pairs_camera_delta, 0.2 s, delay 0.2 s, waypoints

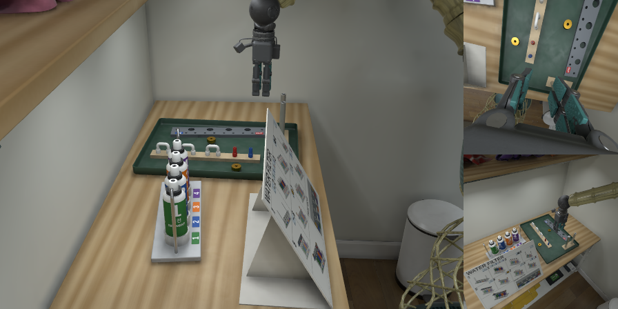R 91 -204 1473, 0 88 48, 15 -47 87, 42. Base. Camera 1557, 0 -88 -48

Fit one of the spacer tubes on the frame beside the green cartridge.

position x=+55 y=-12 z=+64 rotation rx=+0.4 ry=+0.1 rz=-0.2 | base forward=+0 left=+0 turn_left=+0.0
